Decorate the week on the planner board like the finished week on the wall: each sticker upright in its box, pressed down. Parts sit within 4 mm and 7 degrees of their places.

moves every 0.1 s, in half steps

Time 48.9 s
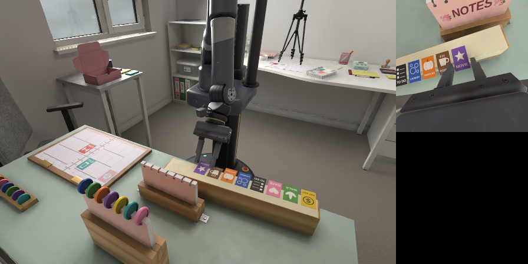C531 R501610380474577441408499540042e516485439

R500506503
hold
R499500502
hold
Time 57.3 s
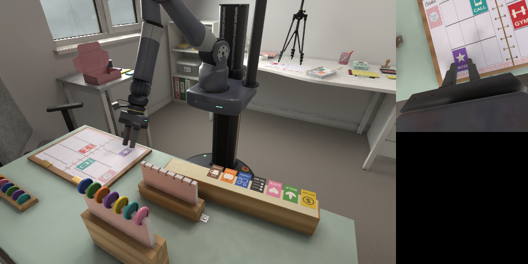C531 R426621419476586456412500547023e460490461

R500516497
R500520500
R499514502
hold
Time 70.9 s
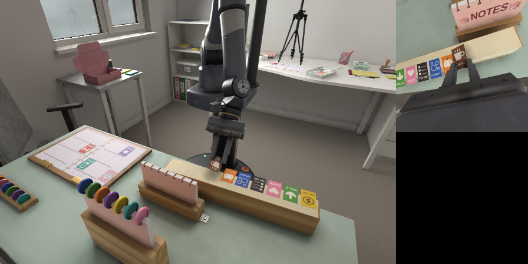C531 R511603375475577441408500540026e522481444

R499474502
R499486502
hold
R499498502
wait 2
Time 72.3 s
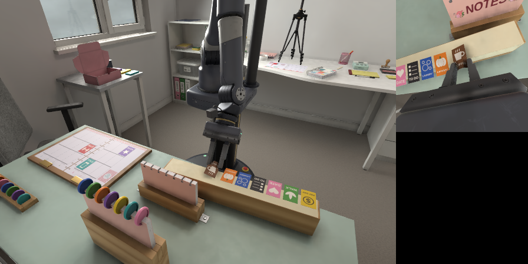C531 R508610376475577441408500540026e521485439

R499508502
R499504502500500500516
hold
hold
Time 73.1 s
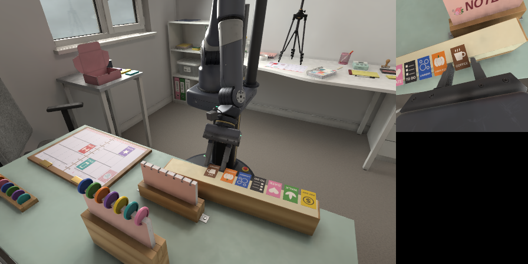C531 R508611376474577441408500540042e521486439

R500478503
R499472502
R497474503
R497482503
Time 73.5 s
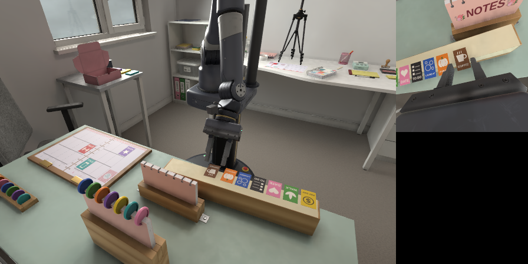C531 R509606377475577441408500540042e520482442

R499490502
R499494502
R500494503
R500496503
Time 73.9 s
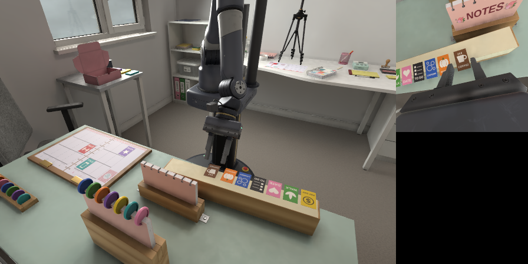C531 R508604377474577441408500540042e520481444

hold
hold
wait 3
R497508500500498500500
R497518500
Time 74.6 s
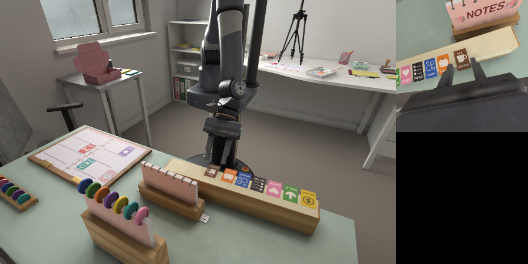C531 R508606377475577441408500539042e520482443

R497520500500496500500
R498518499
R497512500
hold
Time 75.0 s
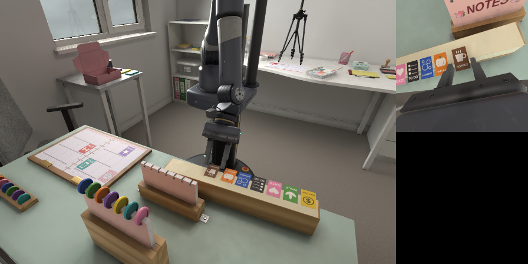C531 R508609376476577441407500538042e520485440

hold
hold
R499502502
R499508502
R499508502
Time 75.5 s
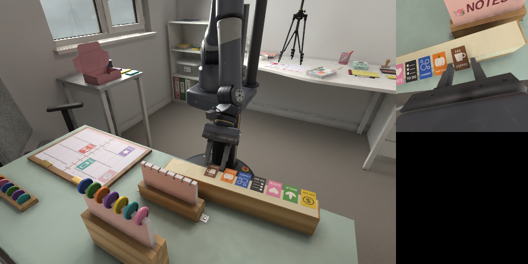C531 R508611376476577441407500538042e520486439

R499504502
R499502502
hold
hold
R500498503500498500484
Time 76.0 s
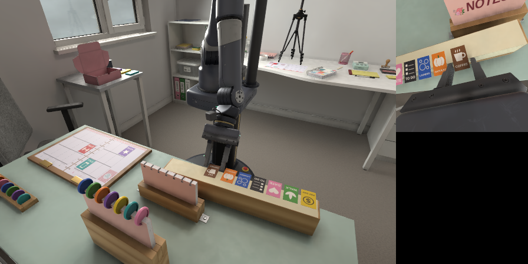C531 R508611376476577441407500538042e520486438

hold
hold
hold
hold
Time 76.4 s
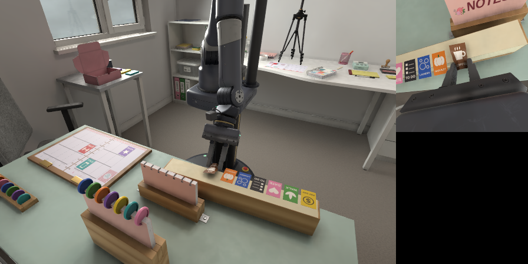C531 R508611376476577440407500537027e520486438

hold
hold
hold
hold
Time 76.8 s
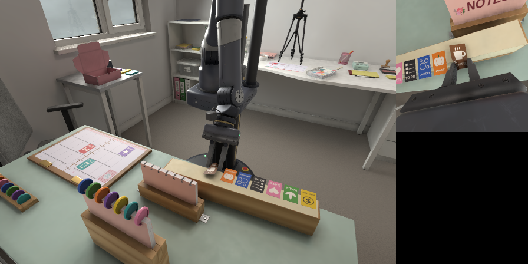C531 R508611376476577440407500537027e520486438

hold
hold
hold
hold
hold
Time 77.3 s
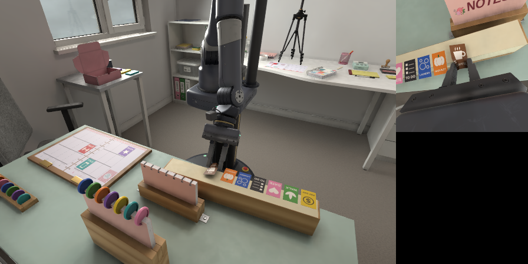C531 R508611376476577440407500537027e520486438

hold
hold
hold
hold
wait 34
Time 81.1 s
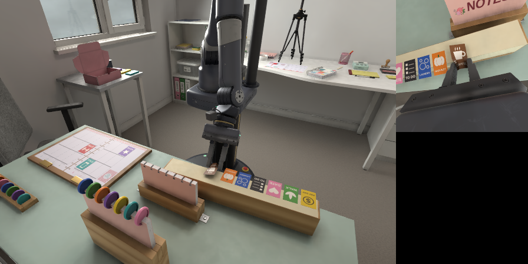C531 R508611376476577440407500537027e520486438

R499498502499500502500
hold
R499498502
R499494502
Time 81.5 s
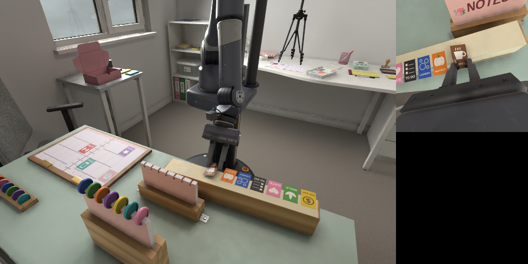C531 R508611376476576440407499537027e520486438

R499488502
R500478503
R500468503
R499462502
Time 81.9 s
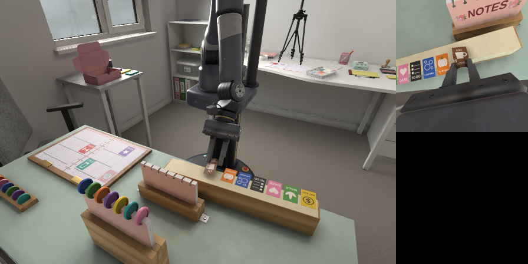C531 R508606376476576440407500537026e520483442

R499460502
R497470503
R497480503
R499488502
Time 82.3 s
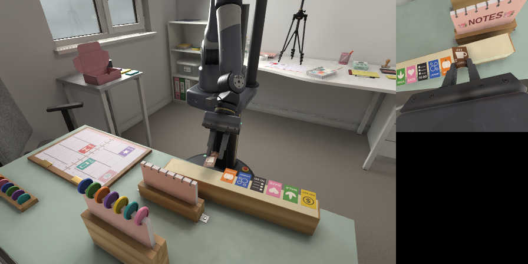C531 R508600376476576440407500537026e519479447

hold
hold
hold
R499506502
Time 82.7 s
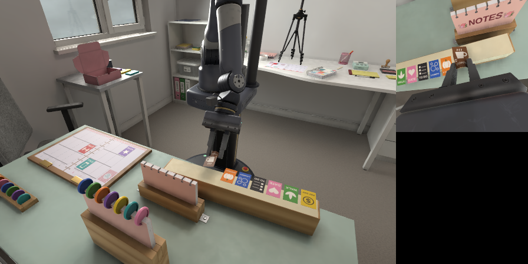C531 R508600376476576440407500537026e519478447

R500512503
R500518503
R499520502
R499520502
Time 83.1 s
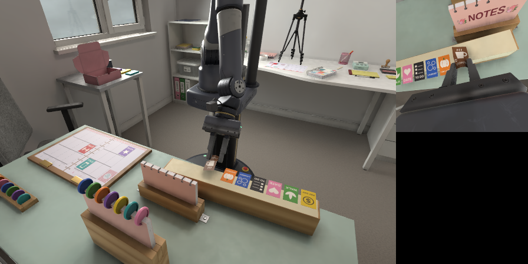C531 R508604376476576440407499537026e520481444

R499522502
R500522503
R500522503
R499516502
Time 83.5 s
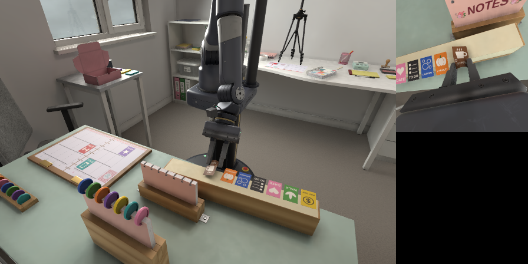C531 R508609377476576440407500537026e520484440

R499514502
R499508502
R499504502501500498516
hold
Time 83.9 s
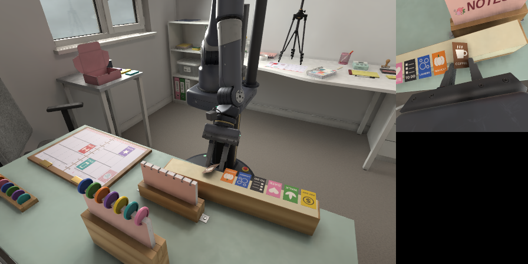C531 R508611376476577441407500537037e520486439

hold
hold
hold
R499492502
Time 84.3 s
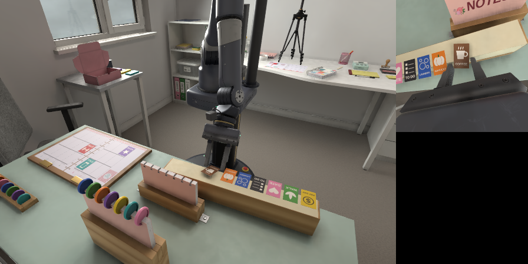C531 R508611376476577441407500537042e520486438

R500486503
R499478504
R499472504
R499476502
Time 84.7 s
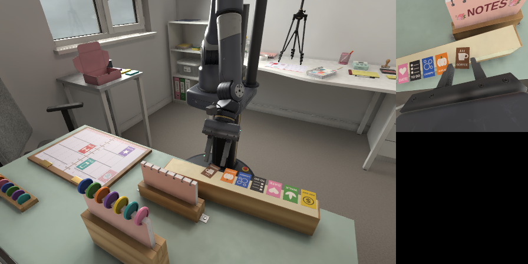C531 R508606377476577441407500537042e520483442

R499482502
R500488503
hold
R499496502
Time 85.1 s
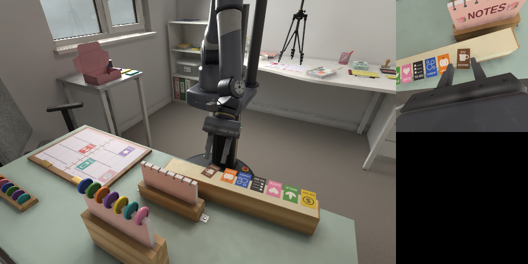C531 R508604377476577441407500537042e520481444

hold
hold
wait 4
R500508500497516500500
R500516500497530500500
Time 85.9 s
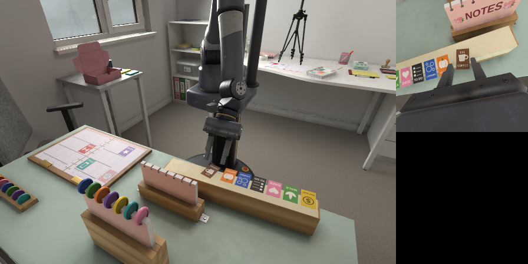C531 R508606377471576442410500544042e521482443

R502522501500534500500
R500520503500534500500
R500512503500520500500
R500504503
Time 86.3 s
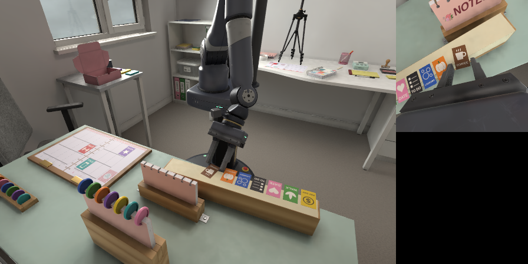C531 R509609377461576449420500561042e526486439

R497500503500502500500
hold
hold
hold
R500504503
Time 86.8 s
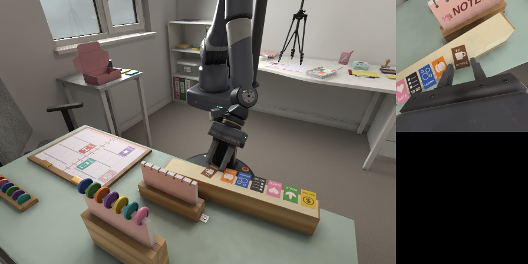C531 R509609377461576449421500561042e526487439

R500508503
R499508502
R499504502
R499502502
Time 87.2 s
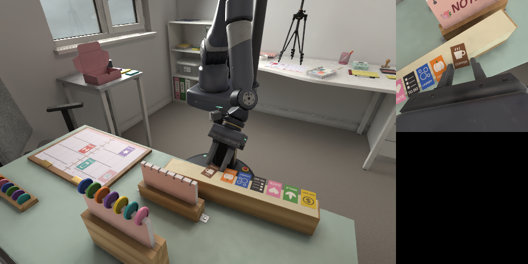C531 R509611377461576449421500561042e526488438

hold
hold
R499500502500500500484
hold
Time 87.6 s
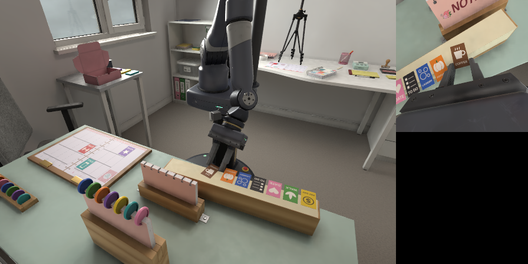C531 R509611377461576449421500561036e526488438

R499498502
hold
hold
hold
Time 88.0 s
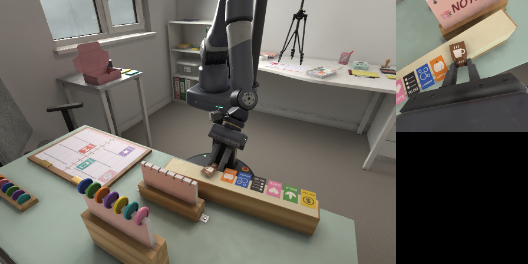C531 R509611377461576449421500561026e526488438

hold
hold
R499496502499500502500
R499494502
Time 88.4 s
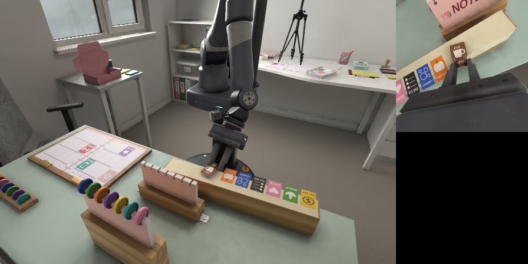C531 R509611377460576449421500561026e526488438

R499490502501500498500
R499478502
R499468502
R499462504
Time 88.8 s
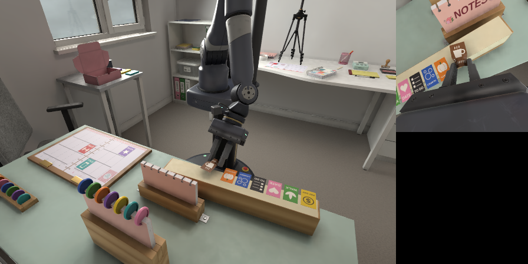C531 R509607377461577449421500561026e526485441

R499460502
R499468502
R499480502
R499490502
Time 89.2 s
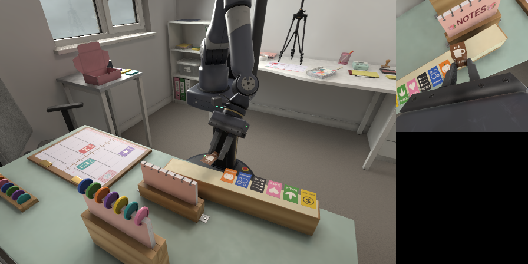C531 R509600377461577449421500561026e525480445

R499496502
hold
hold
R475494510502500501500
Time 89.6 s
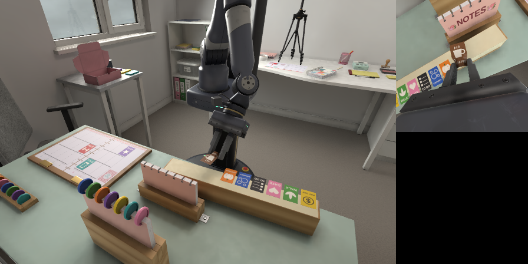C531 R508600377461577449421500561026e525480445

R449488519504502501500
R423484528506502502500
R406486532507500504500
R396492531506496505500
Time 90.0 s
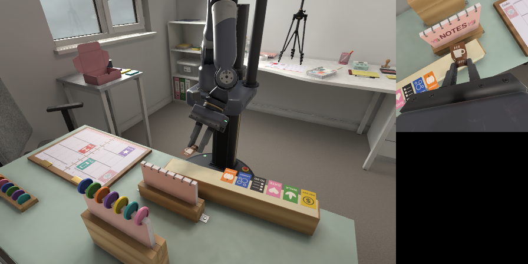C531 R491597383459578453421495561026e516477449

R397498527506492505500
R395504523505490504500
R395512517504488501500
R398520517505486497500
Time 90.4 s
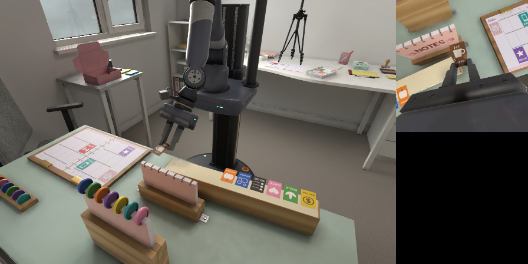C531 R468599387462579453416491554026e502476450

R403524517505488494500
R404530522506490490500
R405534526508490488500
R407536536509492487500
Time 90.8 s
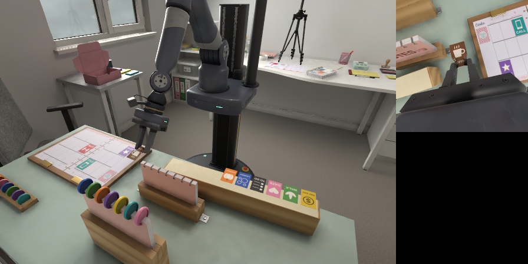C531 R447606392472585455411495546026e485481451

R411536542510496485500
R411534547512500486500
R413532551512502489500
R416530554511502491500
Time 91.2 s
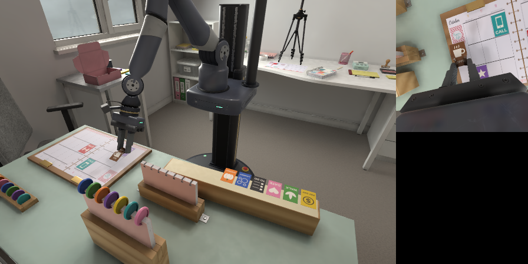C531 R427614402481590462411501546026e469487455

R417530555512504492500
R432524544
R451516532506500500500
R469510521
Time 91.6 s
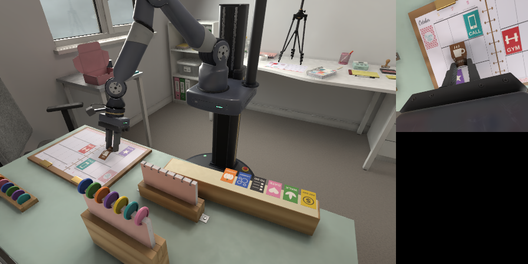C531 R413619411484593467412501547026e459493458

R484506510
R490504505
hold
R499498502
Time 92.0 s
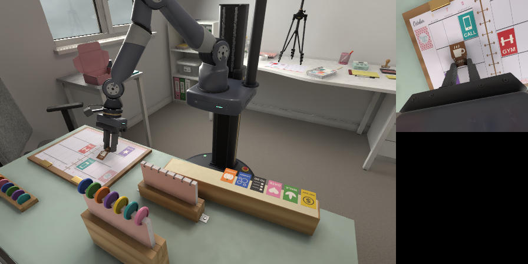C531 R411620412483593468412500547026e457494459

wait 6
R503500500
hold
hold
R502498501
hold
R502500501
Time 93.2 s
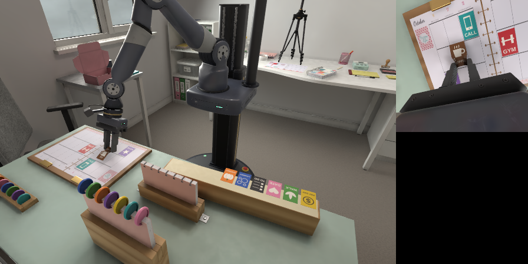C531 R412620412483593468412500547026e457494459

R503508503502500501500
R503516503
R503516503
R500508503
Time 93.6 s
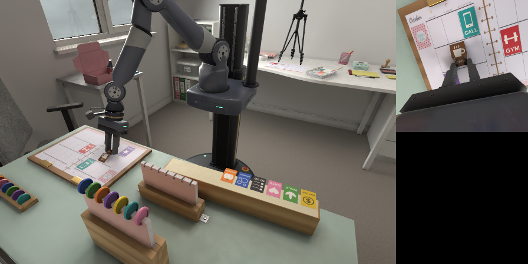C531 R412623412483593468411500547026e456496458

hold
hold
hold
R500500500500500500516
hold
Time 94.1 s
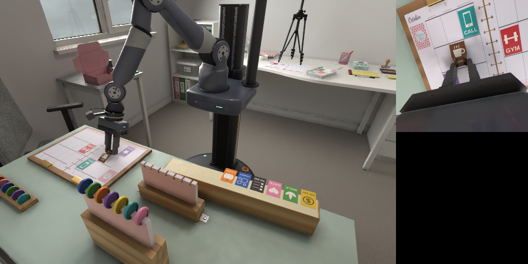C531 R412623412483593468412500547027e456496458

R502498501
hold
R502494501
R502490501
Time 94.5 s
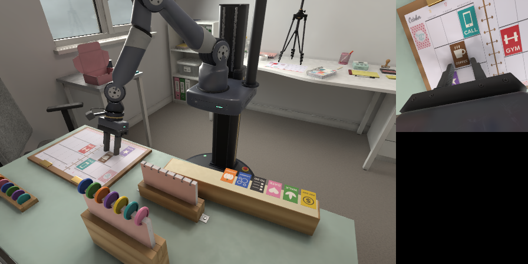C531 R412623412483593468412500547042e456496458

R502490501
hold
hold
hold
R495496496499500502460
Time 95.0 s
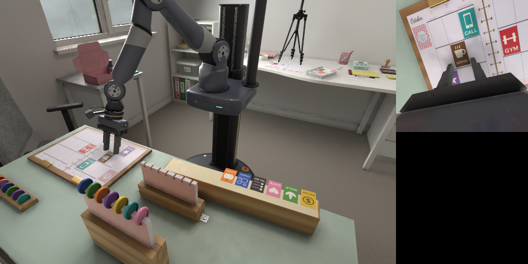C531 R412622412483593468412500547042e457495458

R492494491499500502460
R492498488500502500462
R494504489
R495514493
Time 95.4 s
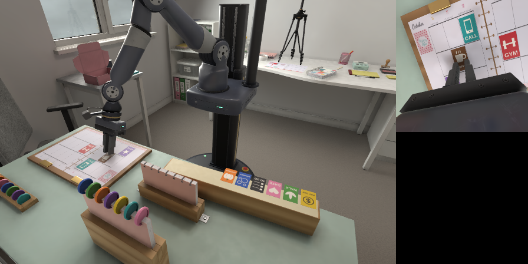C531 R410622409482593468412499547011e456496457

R500520497
R502514501
R502508501
R500498500
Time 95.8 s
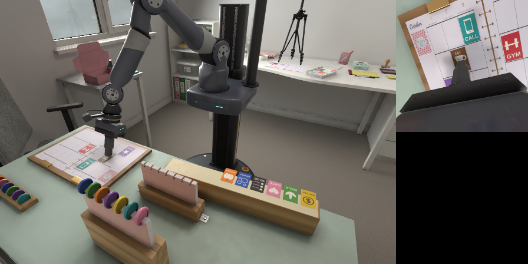C531 R410624409482593468412499547000e456498456

R498490496
R493488486
R489494480
R492508485
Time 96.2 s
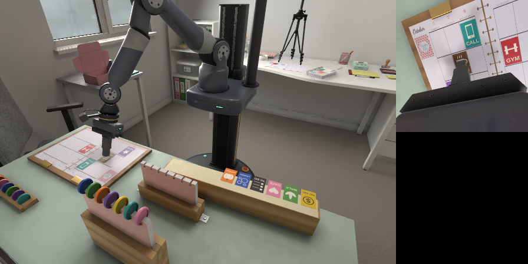C531 R408622406482593468412499547000e456498455

R497516492
R500512497
R500506497
R500498497
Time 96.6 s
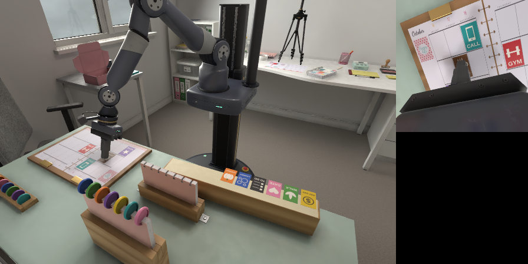C531 R408624405482593468412499547000e455500455

R497490495
R492488485
R489492480
R492506485
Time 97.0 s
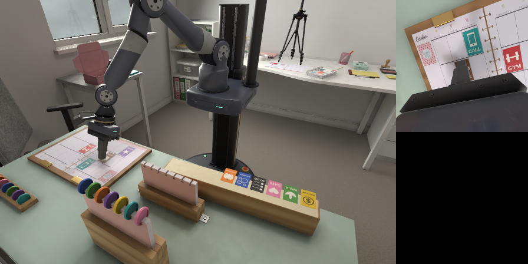C531 R406622402482593468412499547000e456500454

R497516495
R498512499
hold
hold
